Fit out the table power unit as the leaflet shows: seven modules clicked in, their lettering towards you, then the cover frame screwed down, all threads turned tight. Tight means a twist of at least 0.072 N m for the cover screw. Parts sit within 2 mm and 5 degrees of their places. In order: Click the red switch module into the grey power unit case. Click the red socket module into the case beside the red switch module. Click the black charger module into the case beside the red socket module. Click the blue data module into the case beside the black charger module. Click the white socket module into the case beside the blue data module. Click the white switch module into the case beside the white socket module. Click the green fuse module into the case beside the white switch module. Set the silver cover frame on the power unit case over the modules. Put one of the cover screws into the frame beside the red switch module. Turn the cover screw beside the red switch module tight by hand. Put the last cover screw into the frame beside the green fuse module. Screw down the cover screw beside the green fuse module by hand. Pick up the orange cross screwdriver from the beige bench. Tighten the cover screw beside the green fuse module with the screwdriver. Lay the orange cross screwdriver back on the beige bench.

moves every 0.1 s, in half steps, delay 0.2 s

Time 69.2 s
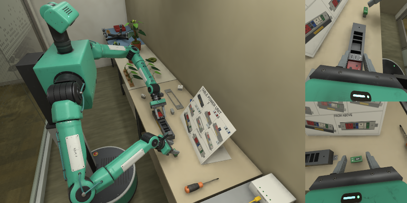C538 R523720412565571528539500408060e418680334 L506721478523570433405501468043e450641588

L496514502
L498514502
L498514502
L498516502
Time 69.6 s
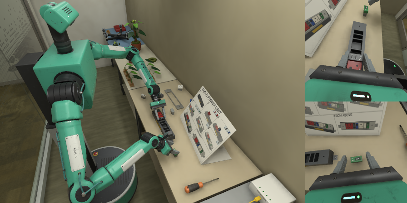C538 R523720412565571528539500408060e418680334 L506723478523570432405501468043e450643587

L498520500
L496524500
L496522502e505508490
L498498500500500500500e502500498
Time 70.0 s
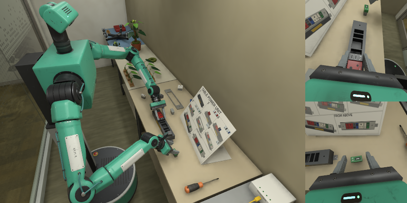C538 R523720412565571528539500408060e418680334 L506724478523570432405501469043e450644587

L498498500502500502500e500502498
hold
hold
hold
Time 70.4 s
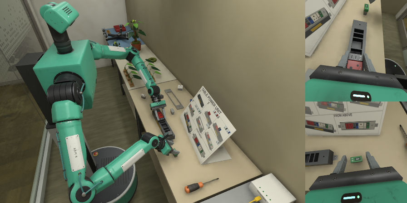C538 R523720412565571528539500408060e418680334 L506724478523570432405501469043e450644587

hold
L498500502500500500517
hold
hold
hold
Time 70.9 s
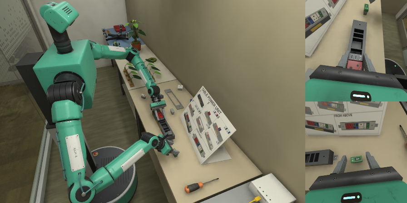C538 R523720412565571528539500408060e418680334 L506725478523570432405501469059e450644587

L498494500
L502478504500496500500
L513464513500492500500
L540466536498480498500
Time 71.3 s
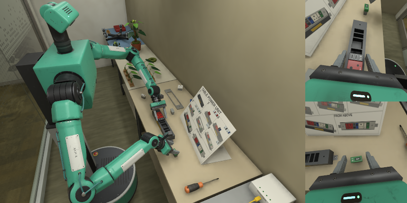C538 R523720412565571528539500408060e418680334 L507723479524570433405501467060e450643587

L568476561494466497500e476508522
L577488570492462497500e456544520
L575496570494462495500e437588507
L575498570494460495500e425618488
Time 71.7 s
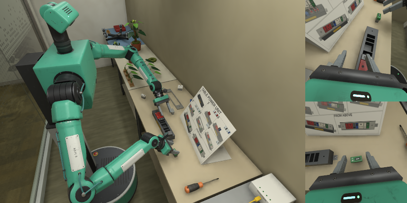C538 R523720412565571528539500408060e418680334 L520718489538567437414500448060e444645592

L577498574494458495500e425626466
L580498577497458494500e438620443
L586500583497456492500e452612423
L591502590497452492500e468602402
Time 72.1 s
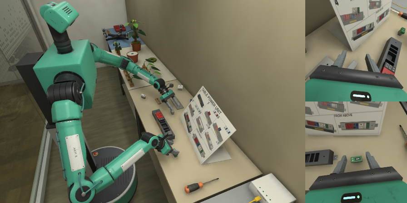C538 R523719412565571528539500408060e418680334 L538717505558564449433500425060e429670586

L593502594497450492500e487584388
L591500592497450492500e508564380
L585502587497452492500e525544380
L573506576499456492500e534524389
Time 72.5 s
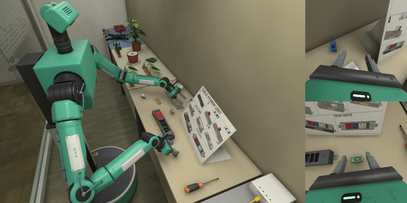C538 R523719412565571528539500408060e418680334 L559716525576558471464500407060e426688564

L551512554501468494500e531510413
L531516529500480496500e525504438
L513510513e514502465
hold
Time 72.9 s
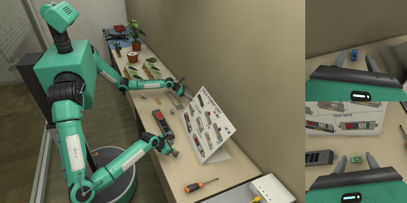C538 R523720412565571528539500408060e418680334 L571719538583555489487500401060e431691546

hold
hold
L500498498
L500498498500500500484
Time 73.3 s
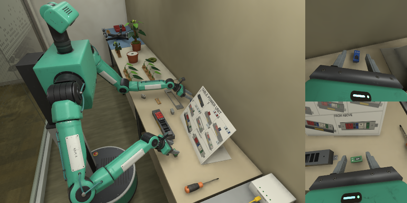C538 R523720412565571528539500408060e418680334 L571720538583555490488500401060e432692545

L504500498
L508506497500500498500e514494485
L515516495e519494474
L519524494e526490466
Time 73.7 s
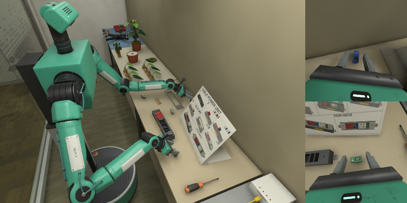C538 R523719412565571528539500408060e418680334 L573720537583554490488500401044e433691543

L515522492e523490470
L506520497e516492478
L500514500e509496487
Le507496495
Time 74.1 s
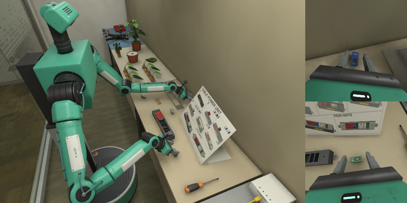C538 R523720412565571528539500408060e418680334 L577726536583554490488500401044e437690537

hold
hold
L498500502500502500460
L498500502500502500460
L498498502500500500469
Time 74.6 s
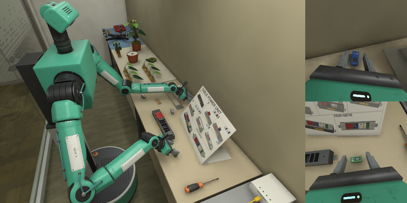C538 R523720412565571528539500408060e418680334 L577727536583554490488500401042e437689537

hold
hold
L498484500e503500490
L498462500e502502478
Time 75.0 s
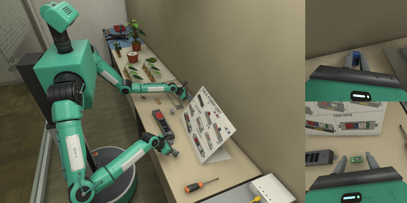C538 R523720412565571528539500408060e418680334 L577727536583554490487501401020e437689537

L492434497500508500500e501502474
L482410496500518500500
L463422492498538500500
L437460487498564500500
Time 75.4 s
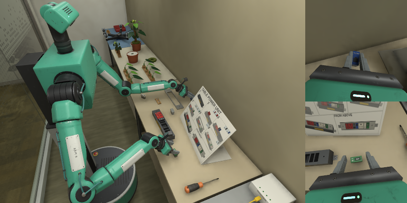C538 R523720411565571528539500408060e418680334 L575714535582555485481501402020e436691533

L419486484498582498500
L411494483498588498500
L409496483496590500500
L407498484496590500500
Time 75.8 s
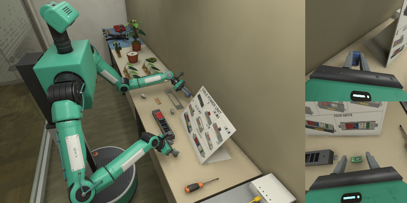C538 R523719412565571528539500408060e418680334 L559709532563555444433501426020e432690551

L405498488498588500500
L400498492498588500500
L400500496500590502500
L402502498500590502500
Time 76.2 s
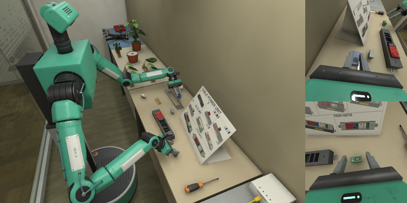C538 R523720412565571528539500408060e418680334 L539709528515554417402501482020e437682560

L413522501500578502500e545450517
L435558503500556500500e538462506
L459574508500534500500
L479566504
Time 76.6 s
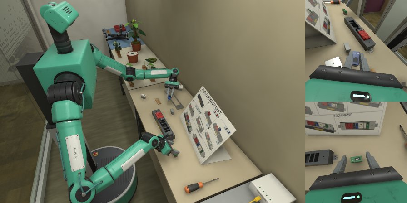C538 R523720412565571528539500408060e418680334 L521716528469554422407501538020e446674562

L494542501502504500500
L496518502
hold
hold
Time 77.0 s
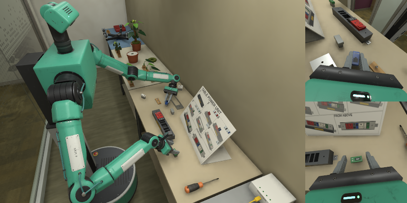C538 R523720412565571528539500408060e418680334 L519726529463555425410500544020e449672559

hold
L498500500
L498504498
L498508498
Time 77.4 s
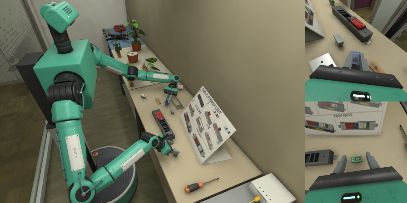C538 R523720412565571528539500408060e418680334 L519727529463555425410500544020e449672559

L498510498498498500500
L498510500
L496498502500500500500
hold
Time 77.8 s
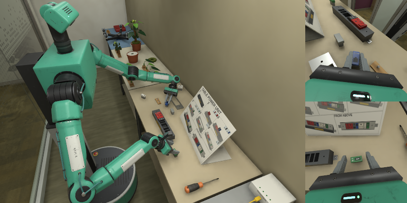C538 R523719412565570528539500408060e418680334 L519728528464554424410501543020e451671558

hold
hold
L496498500
hold
L498498500500500500539
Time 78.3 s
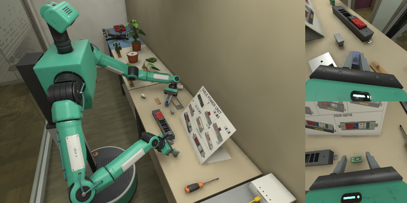C538 R523720412565571528539500408060e418680334 L519728528463554424410500544020e450671558

hold
hold
hold
hold
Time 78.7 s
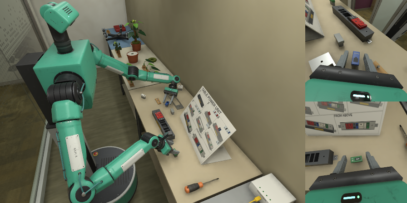C538 R523720412565571528539500408060e418680334 L519728528463554424410500544059e450671558

hold
L496492502
L496476502500498500500
L498458500500492500500
L498452496502470500500
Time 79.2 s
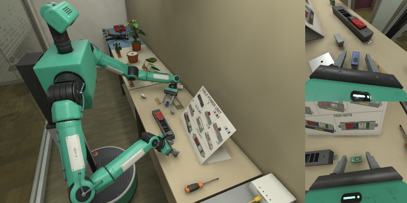C538 R523720412565571528539500408060e418680334 L519726529464554424410500543059e449672559

L498456496502446500500
L498472498502428500500
L500488500502420500500
L500498502502418500500
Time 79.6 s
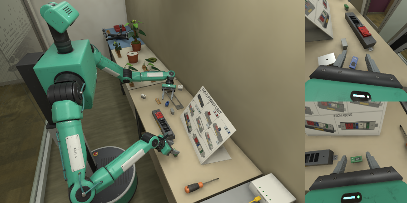C538 R523719412565571528539500408060e418680334 L520717528493556417400500508059e430685566

L500500504502418500500
L499500506502418500500
L499498506500418500500
L497500508500422500500
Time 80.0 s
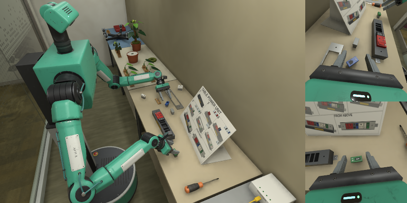C538 R523719412565571528539500408060e418680334 L520717528542557430414500449059e404697563

L495502510502432500500
L495508510502448500500
L497512506502466500500
L498508502500484500500
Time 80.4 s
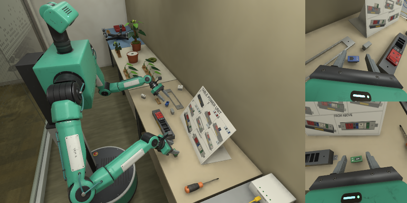C538 R523719412565571528539500408060e418680334 L519717531571557459450500414059e388705550

hold
L498500502
hold
hold
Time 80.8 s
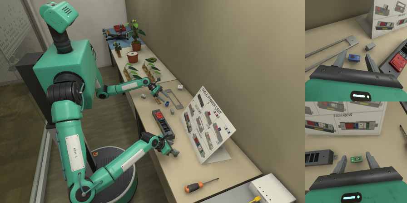C538 R523720412565571528539500408060e418680334 L519719531574557464456500410059e387706547

hold
L498500498
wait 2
L500500500
L504506498500498500500
